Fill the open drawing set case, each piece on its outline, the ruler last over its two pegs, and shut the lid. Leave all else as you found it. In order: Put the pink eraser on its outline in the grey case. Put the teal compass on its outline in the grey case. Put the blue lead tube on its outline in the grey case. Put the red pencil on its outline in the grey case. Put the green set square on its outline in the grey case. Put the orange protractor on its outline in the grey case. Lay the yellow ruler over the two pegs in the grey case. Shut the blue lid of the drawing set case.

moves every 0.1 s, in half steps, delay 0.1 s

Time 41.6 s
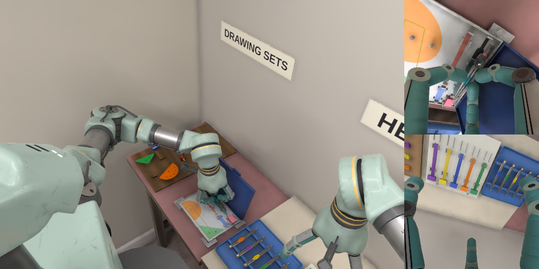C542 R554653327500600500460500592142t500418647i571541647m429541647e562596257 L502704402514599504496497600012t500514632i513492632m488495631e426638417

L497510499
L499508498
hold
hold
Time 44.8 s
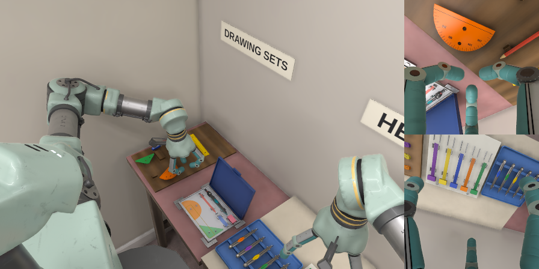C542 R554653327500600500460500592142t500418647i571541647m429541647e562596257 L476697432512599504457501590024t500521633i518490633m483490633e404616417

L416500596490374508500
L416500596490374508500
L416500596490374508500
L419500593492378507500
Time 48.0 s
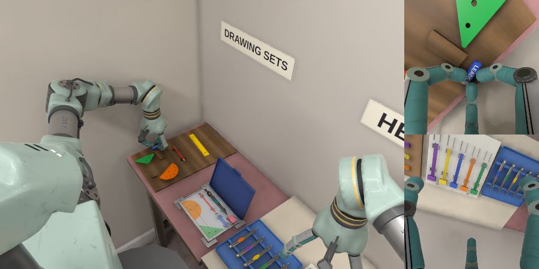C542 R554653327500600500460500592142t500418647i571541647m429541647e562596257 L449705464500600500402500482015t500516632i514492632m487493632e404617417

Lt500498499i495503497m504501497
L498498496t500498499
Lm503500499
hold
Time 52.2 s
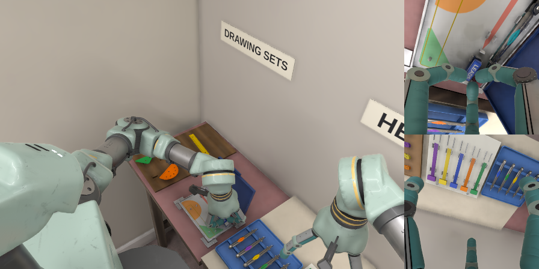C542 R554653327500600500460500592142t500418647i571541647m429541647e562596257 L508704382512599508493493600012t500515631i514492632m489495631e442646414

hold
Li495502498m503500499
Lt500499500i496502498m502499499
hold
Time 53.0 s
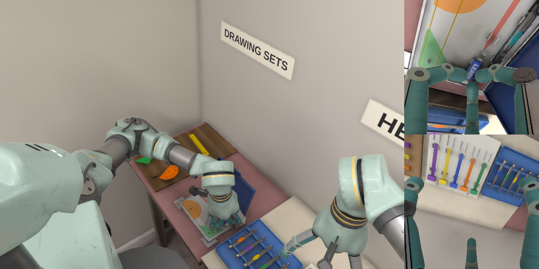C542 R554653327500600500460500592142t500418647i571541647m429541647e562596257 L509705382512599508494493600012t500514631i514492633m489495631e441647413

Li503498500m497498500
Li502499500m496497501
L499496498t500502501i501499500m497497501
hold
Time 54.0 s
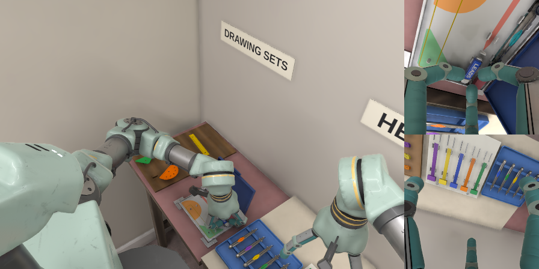C542 R554653327500600500460500592142t500418647i571541647m429541647e562596257 L509705382512599508494493600022t500519632i517491633m483491632e441647413

L479454520
L463462550497500504500
L446474580
L434484605497502506500
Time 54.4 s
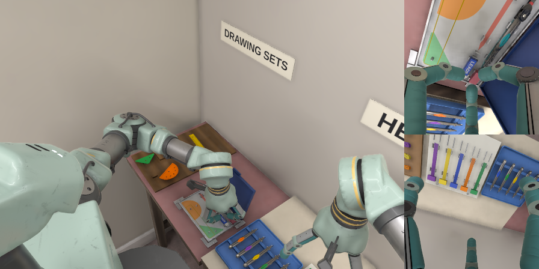C542 R554653327500600500460500592142t500418647i571541647m429541647e562596257 L506699384512599507494494600022t500519632i517491633m483491632e439643415

L428490617497502506500
L425492621497502506500
L424492624497502506500
L422492625497502506500
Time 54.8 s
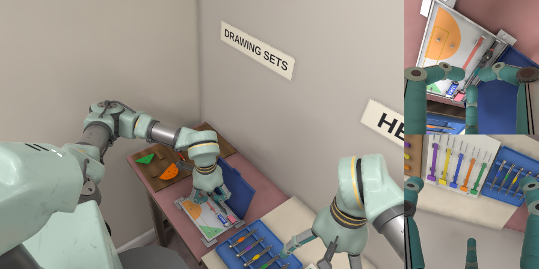C542 R554653327500600500460500592142t500418647i571541647m429541647e562596257 L496698401508600505495495600022t500519632i517491633m483491632e424634418

L425492626497502506500
L429494628497502506500
L434496630497500506500
L440500631497500506500
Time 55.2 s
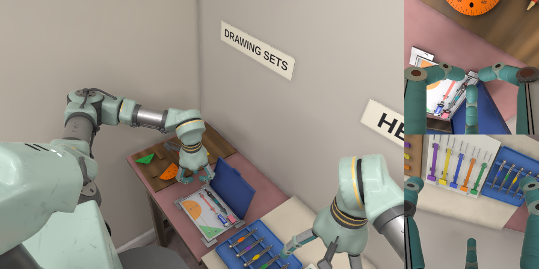C542 R554653327500600500460500592142t500418647i571541647m429541647e562596257 L485697420505600503496497600022t500519632i517491633m483491632e413624419

L446502630497502506500
L454502619497502506500
L460502602498502505500
L469504576
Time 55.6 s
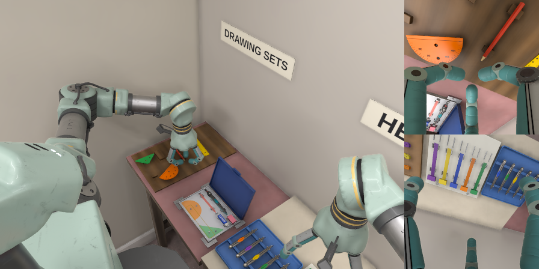C542 R554653327500600500460500592142t500418647i571541647m429541647e562596257 L477698440502600500497500600022t500519632i517491633m483491632e410621419

L477506554
L485504531
hold
hold
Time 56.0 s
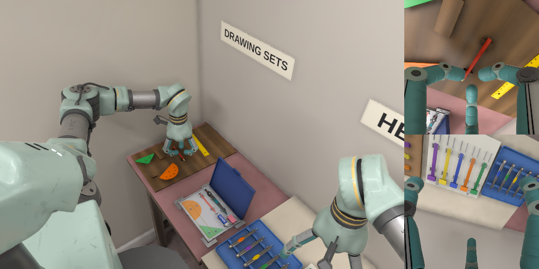C542 R554653327500600500460500592142t500418647i571541647m429541647e562596257 L473699450500600500497500600022t500519632i517491633m483491632e412622419

hold
hold
L499504498
L499510498
L499520498
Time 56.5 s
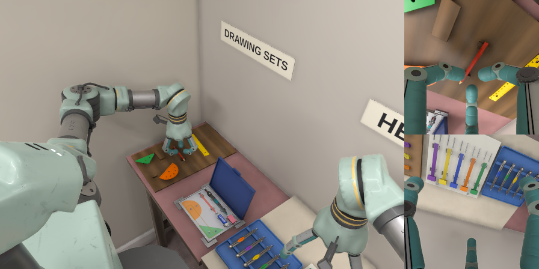C542 R554653327500600500460500592142t500418647i571541647m429541647e562596257 L472700451500600500497500600022t500519632i517491633m483491632e412622419

L498524496
L498524496
L498520496
hold
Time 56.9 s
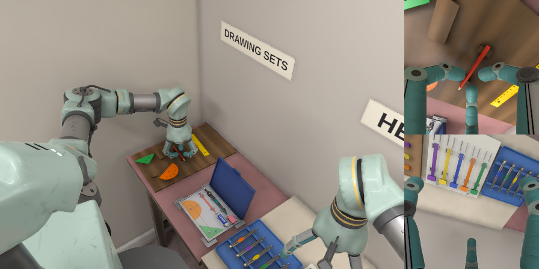C542 R554653327500600500460500592142t500418647i571541647m429541647e562596257 L472703451500600500497500600022t500519632i517491633m483491632e412624419

hold
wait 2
Lm499499501
Lt500496501i496502500m503501501
Lt500495501m504502501
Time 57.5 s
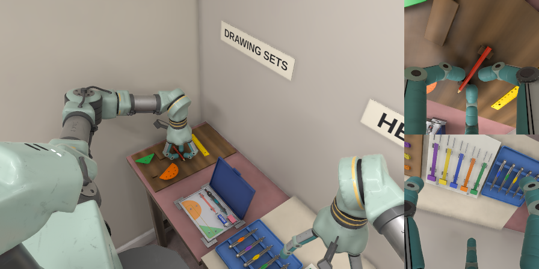C542 R554653327500600500460500592142t500418647i571541647m429541647e562596257 L472705451500600500497500600022t500519632i517491633m484491632e413625419

Lt500495500i496502500
Lt500495500i496503500m504502501
Lt500496500i496502500m504502500
Lt500499499i497501499m503501499
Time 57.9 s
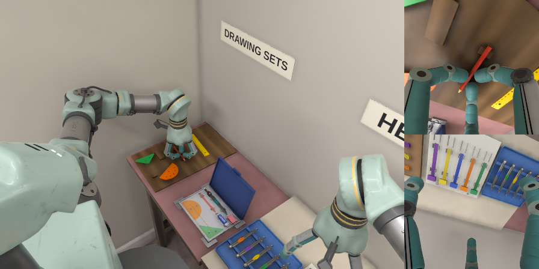C542 R554653327500600500460500592142t500418647i571541647m429541647e562596257 L472704451500600500497500600010t500513633i512494633m488493632e413625419

Lt500497497i495503496m504502497
hold
Lt500497499m504502498
Li496502498
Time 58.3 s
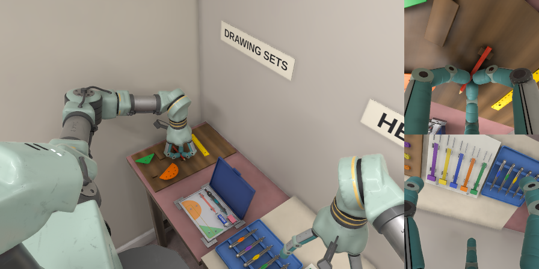C542 R554653327500600500460500592142t500418647i571541647m429541647e562596257 L472705451500600500497500600006t500511631i510494631m490495631e413625419

hold
hold
L499486498t500499499i497502498m502500499
L500474496
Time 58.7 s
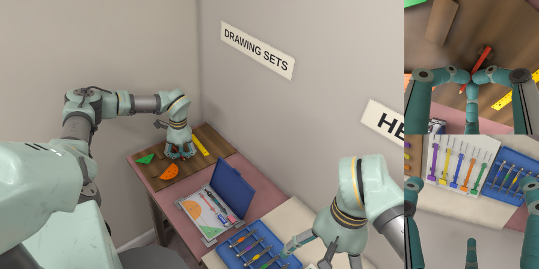C542 R554653327500600500460500592142t500418647i571541647m429541647e562596257 L472705451500600500497500600005t500510631i510494632m491496631e413625419

L506460483
L515456465502500499500
L530464431503500496500
L544476401503500494500
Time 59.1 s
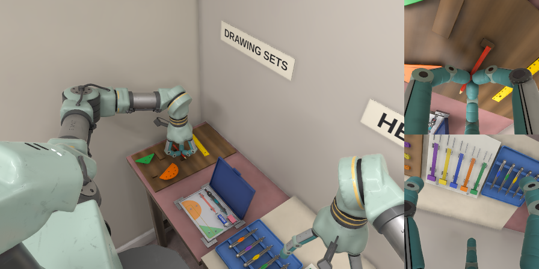C542 R554653327500600500460500592142t500418647i571541647m429541647e562596257 L473700448500600500497500600005t500510631i510494632m491496631e412623419

L555488376505500493500
L560494364505500493500
L563496358504500491500
L562496356504500491500
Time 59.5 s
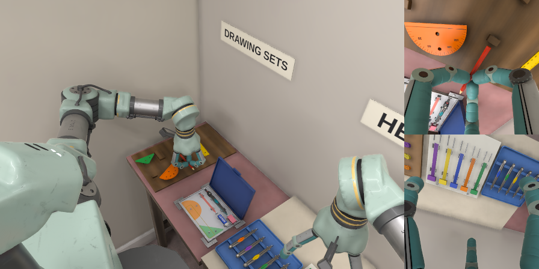C542 R554653327500600500460500592142t500418647i571541647m429541647e562596257 L482698431503600503497497600005t500510631i510494632m491496631e411623419

L561496357504500491500
L561498362505500493500
L554506379503500494500
L547516399503500494500
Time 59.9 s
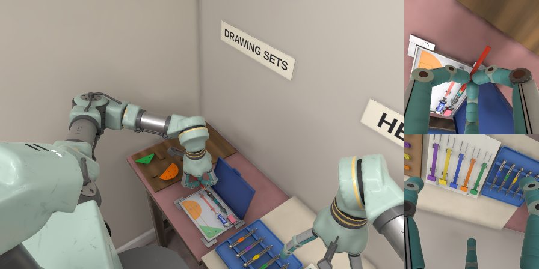C542 R554653327500600500460500592142t500418647i571541647m429541647e562596257 L491698410508600506497495600005t500510631i510494632m491496631e417629419

L535524426
L526526452
L514520472
hold
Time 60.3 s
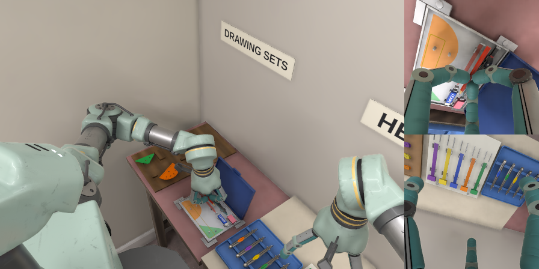C542 R554653327500600500460500592142t500418647i571541647m429541647e562596257 L497702399510599507497494600005t500510631i510494632m491496631e424636417

hold
hold
hold
L499502498500502500500
L499508498
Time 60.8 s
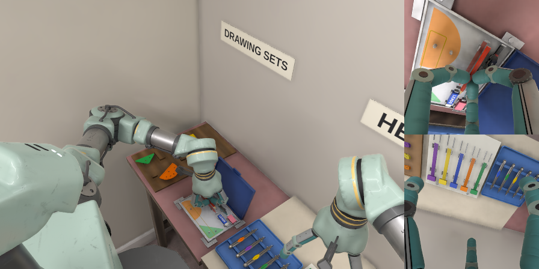C542 R554653327500600500460500592142t500418647i571541647m429541647e562596257 L497703398510599507497494600005t500510631i510494632m491496631e425638417

L499512498501502502500
L499512498
L499510498
L499508498
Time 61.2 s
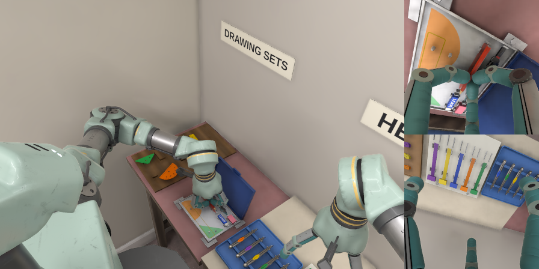C542 R554653327500600500460500592142t500418647i571541647m429541647e562596257 L497705398509599507498494600005t500510631i510494632m491496631e426639417

Le505498502
hold
hold
L499498498
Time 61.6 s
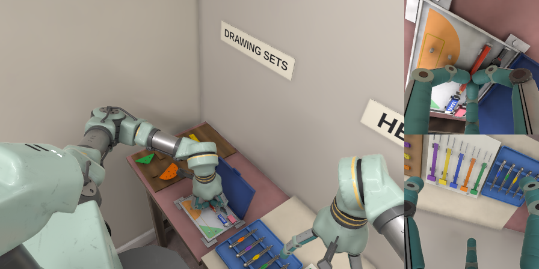C542 R554653327500600500460500592142t500418647i571541647m429541647e562596257 L497706398509599507498493600005t500510631i510494632m491496631e426639417

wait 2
Lt500500499m501499499
Lt500502500i500500499m499498500
Lt500505501i503498500m496496501
Lt500505502i504498501m495496502
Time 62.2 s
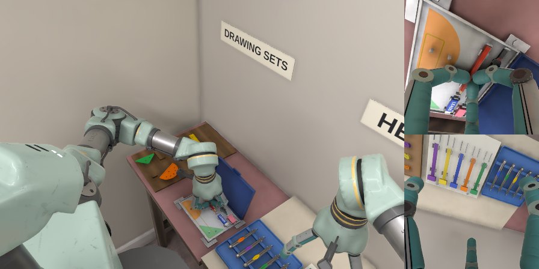C542 R554653327500600500460500592142t500418647i571541647m429541647e562596257 L497707398509599507498494600006t500511631i510494632m490496631e426639417

Lt500505501i504498501
Lt500504501
L499498498t500504501
hold
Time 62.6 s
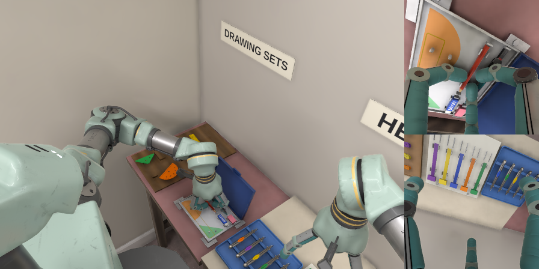C542 R554653327500600500460500592142t500418647i571541647m429541647e562596257 L497706398509599507498493600016t500516632i514492632m486492633e426639417

Lt500503502
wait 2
L499488498t500512502i508496500m492495500
L497478499t500519501i512493500m488493500
L490462503t500520501m489493500
L480452509500498500500t500514500m494496500
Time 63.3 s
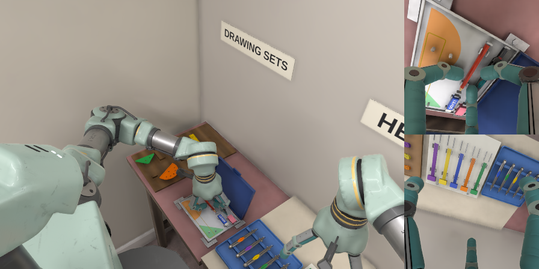C542 R554653327500600500460500592142t500418647i571541647m429541647e562596257 L497705398509599507498493600033t500526633i520488632m480489633e426638417

L458454528498490501500t500499500
L435464547496484502500t500493500
L414478568495476503500
L401490582495474503500
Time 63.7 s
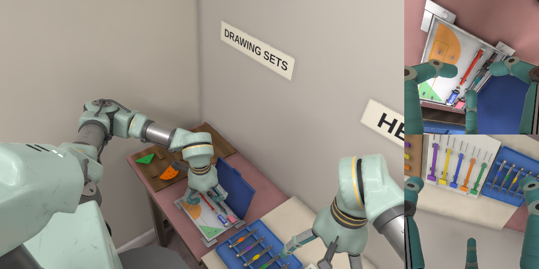C542 R554653327500600500460500592142t500418647i571541647m429541647e562596257 L493699401509599507494494600047t500534633i526485632m474485633e421633418

L395494587496472505500
L394496590496470505500
L393496591496470505500
L393496591496470505500
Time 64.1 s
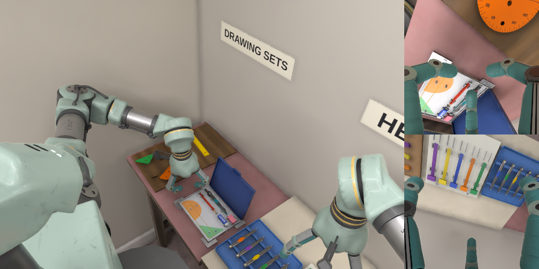C542 R554653327500600500460500592142t500418647i571541647m429541647e562596257 L478699414506600505481496598045t500531633i526485632m474485633e407620418

L393496591496470505500
L393496591496472505500
L393496591495472503500
L396496589495472503500
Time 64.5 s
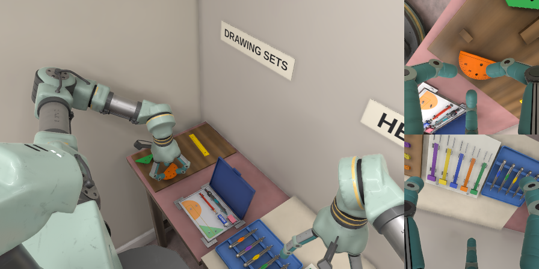C542 R554653327500600500460500592142t500418647i571541647m429541647e562596257 L462699428503600503466498594045t500531633i526485632m474485633e399606416

L406498579495476503500
L420500567497480504500
L438502550
L456504536
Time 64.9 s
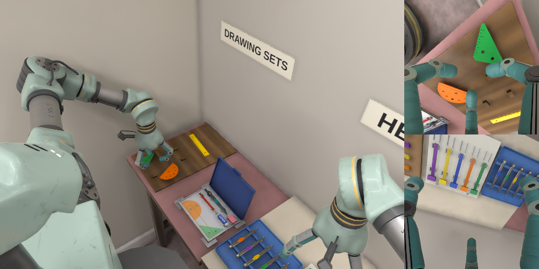C542 R554653327500600500460500592142t500418647i571541647m429541647e562596257 L447699440501600500454501589045t500531633i526485632m474485633e395599414

L472502520
L486500508500498500500
hold
L497498499
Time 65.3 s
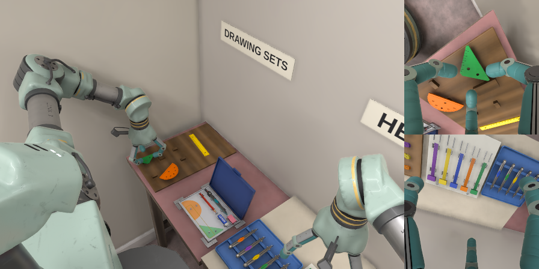C542 R554653327500600500460500592142t500418647i571541647m429541647e562596257 L442700445500600500451500587045t500531633i526485632m474485633e395598413

hold
hold
L500504496
L500510496
L499518494
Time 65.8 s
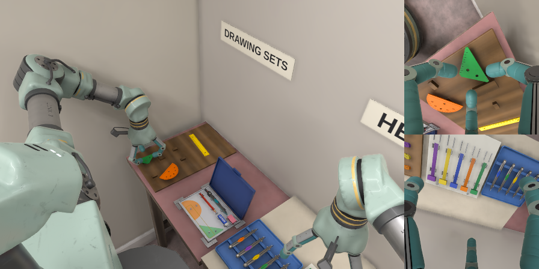C542 R554653327500600500460500592142t500418647i571541647m429541647e562596257 L442700445500600500451500587045t500531633i526485632m474485633e395598413

L498524496
L498522496
L499518498
L499512498
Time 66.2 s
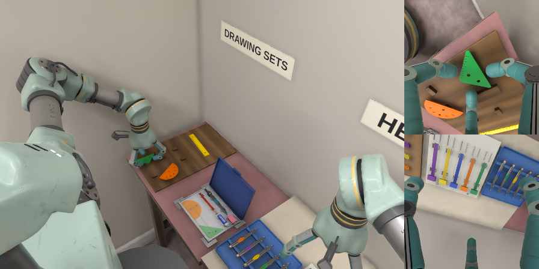C542 R554653327500600500460500592142t500418647i571541647m429541647e562596257 L442704445500600500451500587045t500531633i526485632m474485633e395600414

hold
hold
hold
hold
Lt500493500i496503500m505503500
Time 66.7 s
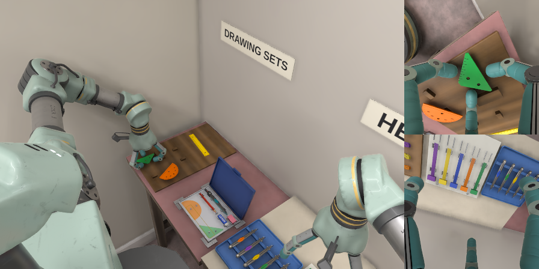C542 R554653327500600500460500592142t500418647i571541647m429541647e562596257 L442705445500600500451500587045t500531633i526485632m474485633e396601414

Lt500491500
Li496502500
Li496502500m504503500
Lt500501499i499501499m502501499
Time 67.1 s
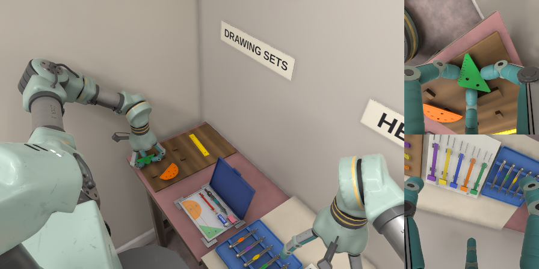C542 R554653327500600500460500592142t500418647i571541647m429541647e562596257 L442705445500600500451500587033t500523633i523487633m478487633e396601414

Lt500499498i496502498m504502498
Lm504502497
Lt500497499i496502499m504502498
hold
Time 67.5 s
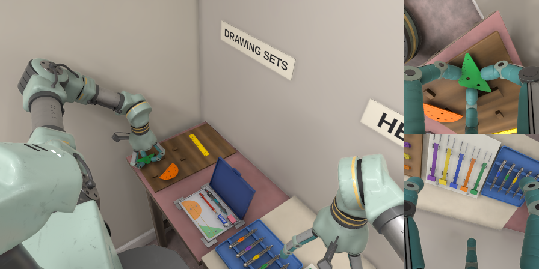C542 R554653327500600500460500592142t500418647i571541647m429541647e562596257 L442705445500600500451500587031t500523632i521488632m480489632e396601414

Li497502499
Li497503498m503502499
hold
hold
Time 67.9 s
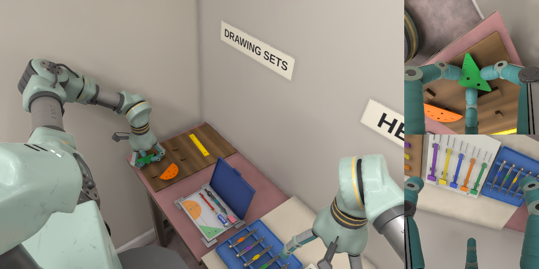C542 R554653327500600500460500592142t500418647i571541647m429541647e562596257 L442705445500600500451500587030t500523632i521488632m481489632e396601414

L499486498
L500474496
L507460487500504500500
L519454472500508500500m501502499
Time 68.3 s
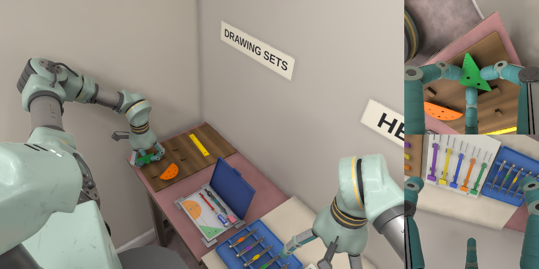C542 R554653327500600500460500592142t500418647i571541647m429541647e562596257 L442703445500600500451500587029t500523632i520489632m481489632e396601414

L540462444499516498500
L561474416496524497500
L577488396496530497500t500497499m503502499
L587494384495534496500i497503499
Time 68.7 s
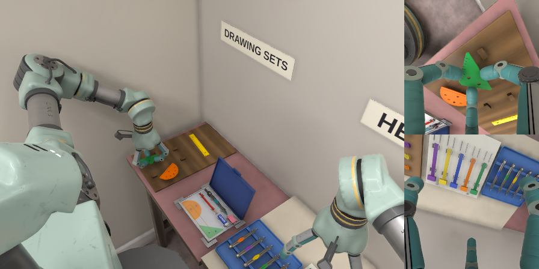C542 R554653327500600500460500592142t500418647i571541647m429541647e562596257 L448698437501600499458501591029t500522632i520489632m481489632e395598413

L590496382495534496500
L591496379495534496500
L591496379495534496500
L591498379495534496500
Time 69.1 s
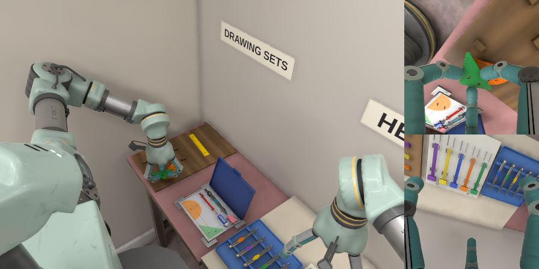C542 R554653327500600500460500592142t500418647i571541647m429541647e562596257 L461698420502600496475504597029t500522633i520489632m481489632e398604415

L591498379495534496500
L591498379495536496500e571606513
L591496379495536496500e583608509
L591496379495536496500
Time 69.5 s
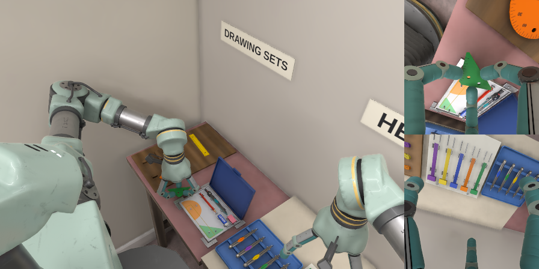C542 R554653327500600500460500592142t500418647i571541647m429541647e562596257 L475699402503600493493507599029t500522633i520489632m481489632e405618418

L591496379495536496500m502503498
L589498383495534496500
L577504396496528497500
L566514412496522497500
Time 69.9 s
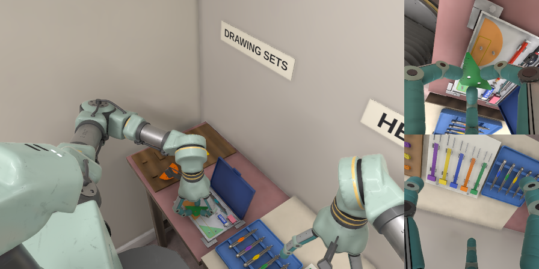C542 R554653327500600500460500592142t500418647i571541647m429541647e562596257 L489699384504599490511509599029t500522633i520489632m481490632e420634418

L547520436
L531524456
L516518475
hold
